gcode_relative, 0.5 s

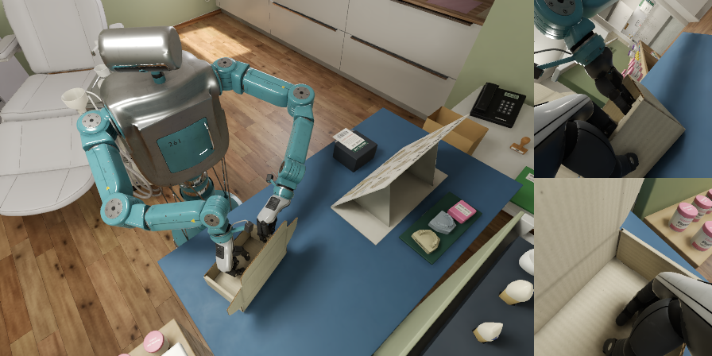R 631 -74 23, 11 48 -87, 40 -82 -40, 10, tips 15 29 124, 16 65 125, 6 43 75. L 609 32 39, 30 -28 -91, -27 89 -36, 0, tips 16 -38 122, 16 -61 124, 6 -45 60. Base. Camera 1011 -197 898, -54 33 -77, 58 81 -6

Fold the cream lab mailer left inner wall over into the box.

T1 G91 G1 X-25.1 Y35.2 Z-1.1 A11.1 B7.6 C4.4 S0.0
T1 M100 (thumb) 0.2 6.9 0.0
T1 M100 (index) 1.1 -6.4 0.2
